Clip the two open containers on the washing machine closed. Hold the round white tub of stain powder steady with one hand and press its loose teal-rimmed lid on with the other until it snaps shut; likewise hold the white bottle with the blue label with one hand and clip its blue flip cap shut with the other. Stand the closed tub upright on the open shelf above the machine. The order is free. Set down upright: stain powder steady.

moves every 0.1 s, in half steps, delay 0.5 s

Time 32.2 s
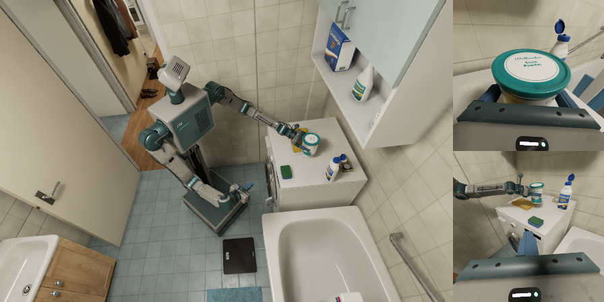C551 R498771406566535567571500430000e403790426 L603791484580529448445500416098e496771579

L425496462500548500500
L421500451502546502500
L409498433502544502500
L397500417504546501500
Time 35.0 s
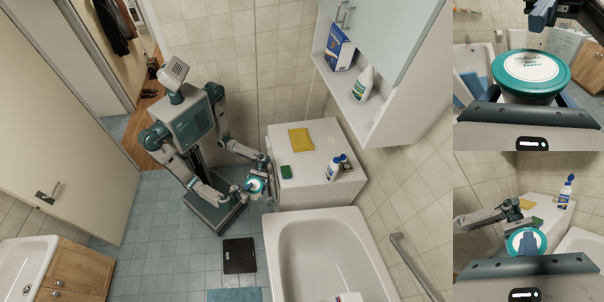C551 R498771405566535567571500430000e403790427 L498797405460532414409501543098e454795514

hold
hold
hold
hold
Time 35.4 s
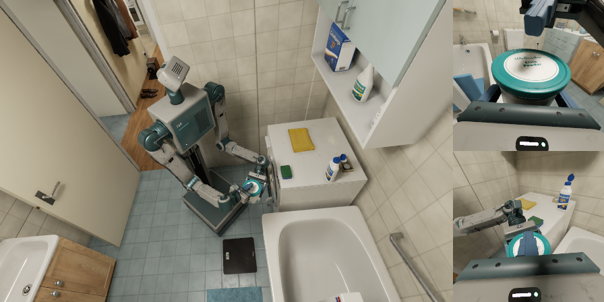C551 R498771406566535567571500430000e403790427 L495797402458532415411501545098e453795510

L499496504
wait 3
R497516507
R498534511
R498544513
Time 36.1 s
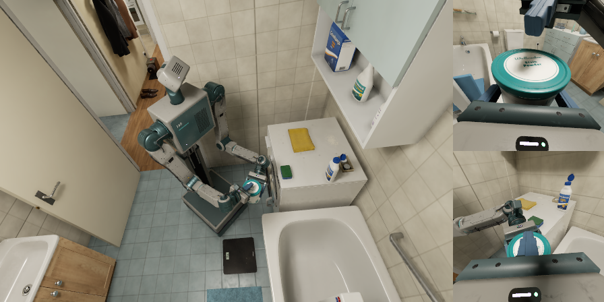C551 R498771406566535567571500430000e403790427 L496797403458531415410501545098e453795510

R498542513
R498534509
R499528506
R498520502
R498518502
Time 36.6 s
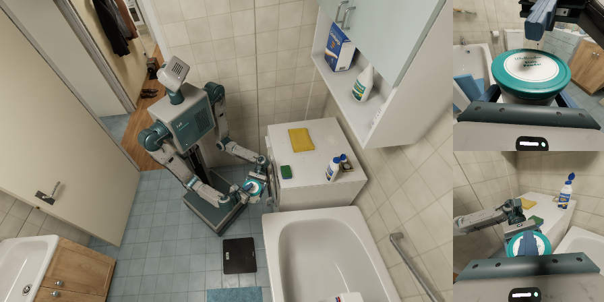C551 R498772406566535567571500430000e403790428 L496797403458531415410501545098e453795510

R496516501
R496516503
hold
hold
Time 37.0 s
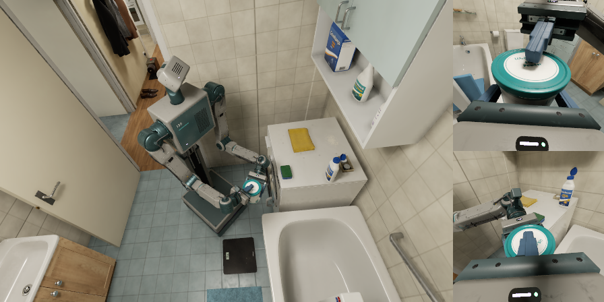C551 R498779407566534567571500430000e401791430 L496797403458531415410501545098e453795510

R496504503
R496492503
R496478503
R496464503
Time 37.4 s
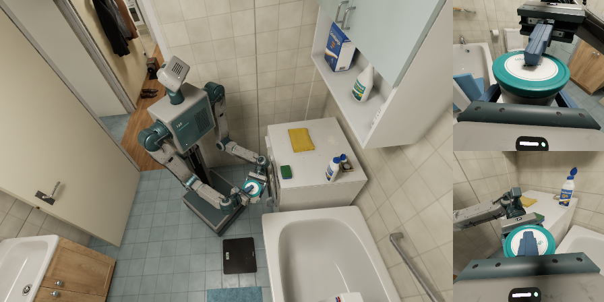C551 R498781407566533567571500430000e400791430 L495798403458532415411501545097e453795510

R498450502
R498444502
R498458502
hold
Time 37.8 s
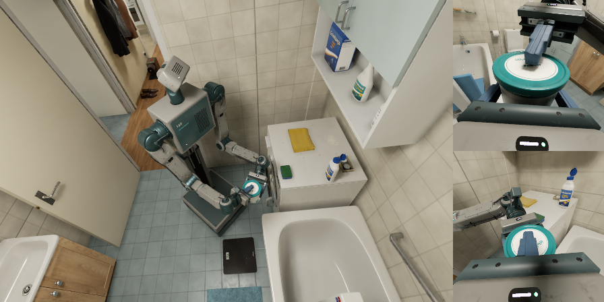C551 R498780407566533567571500430000e400791430 L496797403458531415410501545098e453795510

R496488501
hold
hold
hold
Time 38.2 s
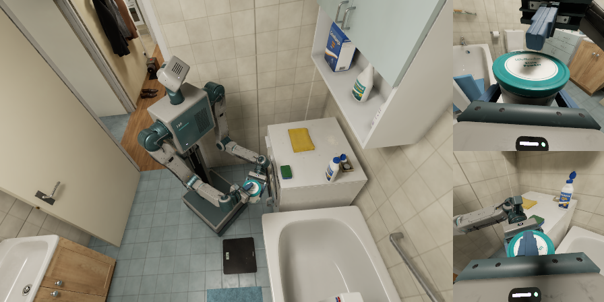C551 R498773408566535567571500430000e403790430 L496797403458531415410501545098e453795510

R498498502
hold
R499498506
hold
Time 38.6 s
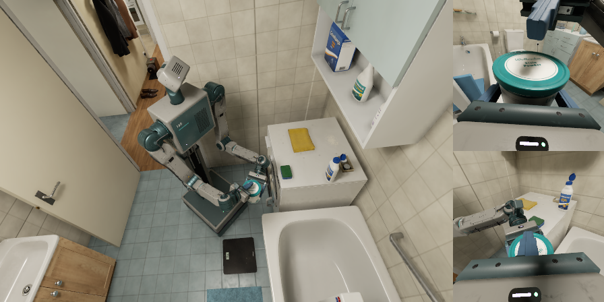C551 R498771407566535567571500430000e404790429 L496797403458531415410501545098e453795510

R499496504
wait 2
L516496519496490503500
L536496538495478503500
L563492559493466504500
L584482571493458504500
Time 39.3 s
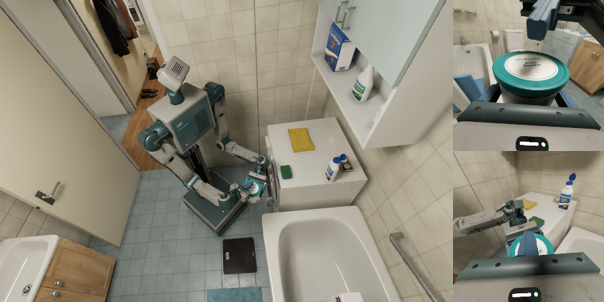C551 R498771408566535567571500430000e404790429 L496797403458531415410501545098e453795510

L601462574495454503500
L610442572498452502500
L611422565498454500500
R498498500 L610410559500456498500
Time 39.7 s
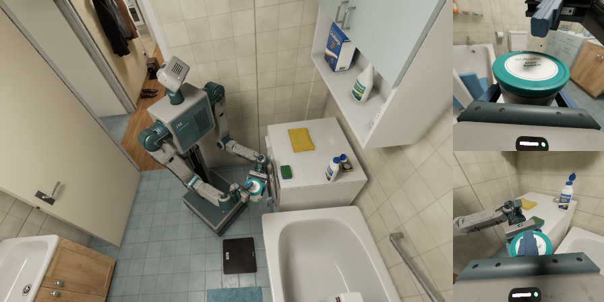C551 R498771408566534567571500430000e404790429 L499797406464529412408500538098e453795514

L607402556498458498500
L603396555498458498500
L601392555498460500500
L599388554498460500500
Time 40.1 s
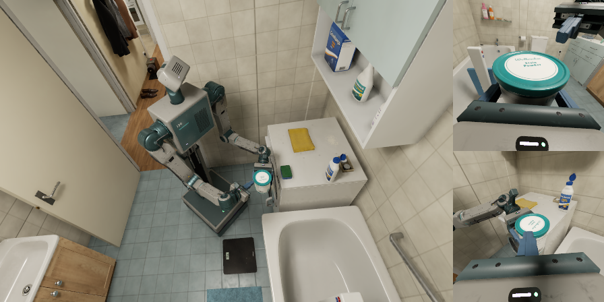C551 R498771408566535567571500430000e404790429 L515792417486527405401499514098e458796530

L599388554500462498500
L597386554500462498500
L595386556500462498500
L593386559498460498500
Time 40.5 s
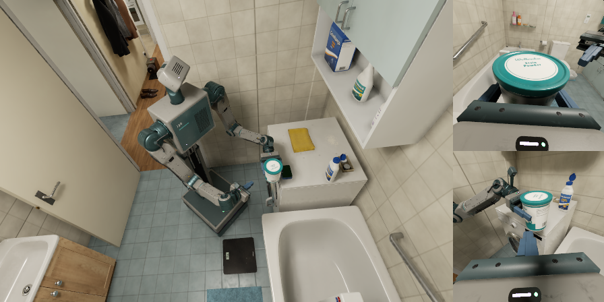C551 R498771408566535567571500430000e404790429 L531779425507527404400499493098e470793542

L592386561498460498500
L590386563498460498500
L591386565500460498500
L589386568500460498500
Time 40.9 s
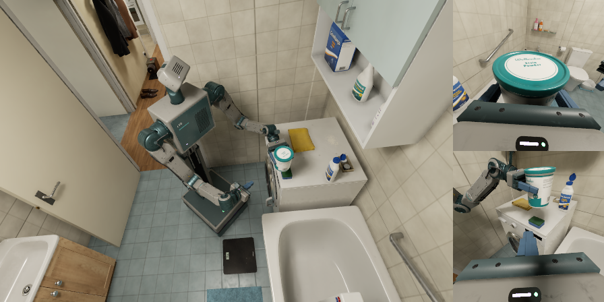C551 R499771408566535567571500430000e404790429 L549760435529528408405499470098e486787552

L588386572500458498500
L585386577500458498500
L582388581500458498500
L581388586500458498500
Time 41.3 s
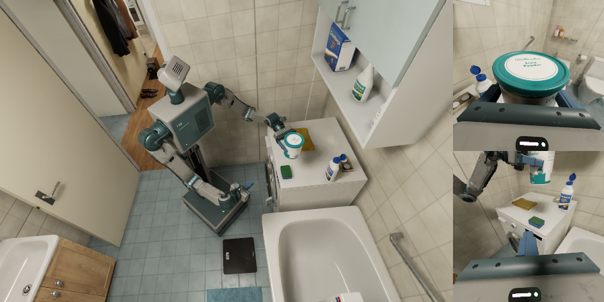C551 R499771408566535567571500430000e404790429 L565743445548528417413499450098e503776560

L579390590500458498500
L578392592500458498500
L577396597500458498500
L575398601500458498500
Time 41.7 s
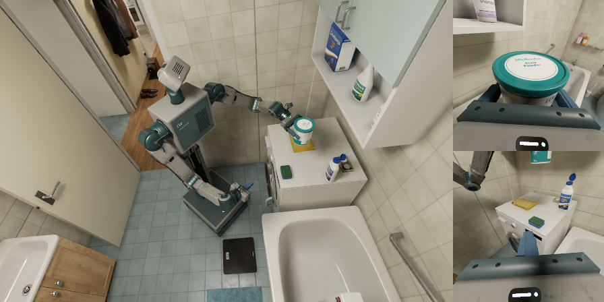C551 R499771408566535567571500430000e404790429 L579726457565528429427499432098e518762567

L572400606500458498500
L571404608500458498500
L572408612500460498500
L572414614500460498500
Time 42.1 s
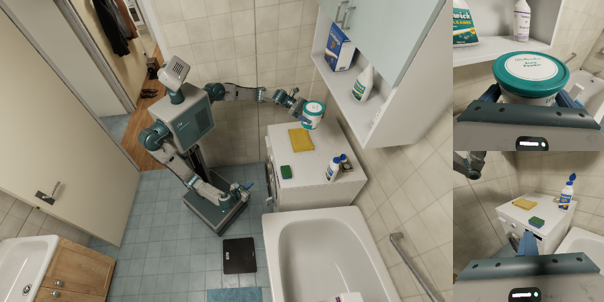C551 R499771408566535567571500430000e404790429 L591712469578528443441499419098e528746573

L573422618500462498500
L574432622500464498500
L578444623500466498500
L582456624502468498500
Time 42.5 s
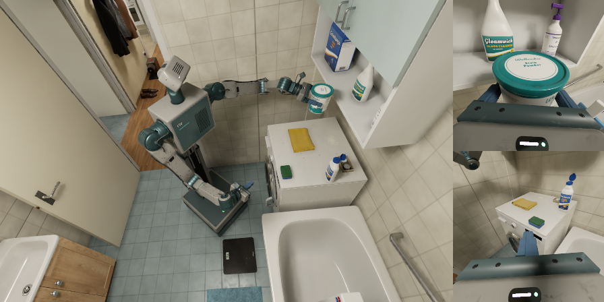C551 R499771408566535567571500430000e404790429 L604697485588528462461499408098e533732577

L586472621502470498500
L589486619500474500500
L594500603500482500500
L599510584
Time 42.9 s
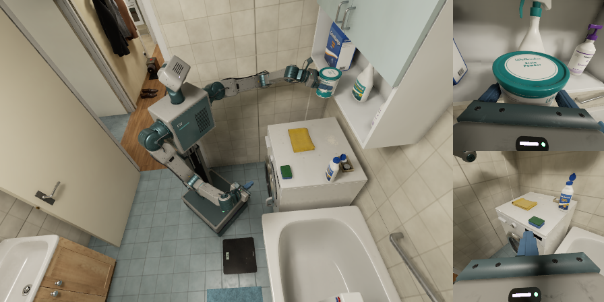C551 R499771408566535567571500430000e404790429 L618684506595528484483499401098e535721582

L599518556500494498500
L594524530
L577528509
L559526498
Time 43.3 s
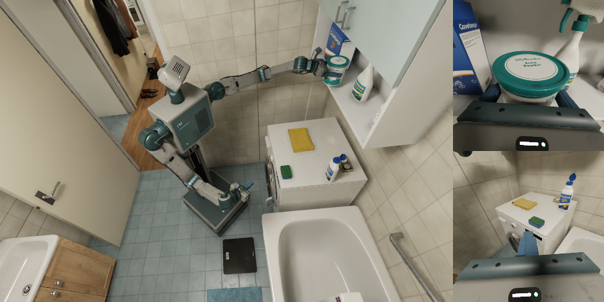C551 R499771408566535567571500430000e404790429 L633681525596528499499500400098e534714586

L532516498
hold
hold
hold
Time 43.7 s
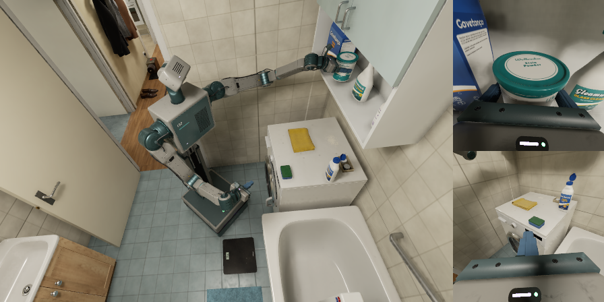C551 R499771408566535567571500430000e404790429 L648684534596528502502499400098e537718581

hold
L495494497
L495494497502500500500
hold
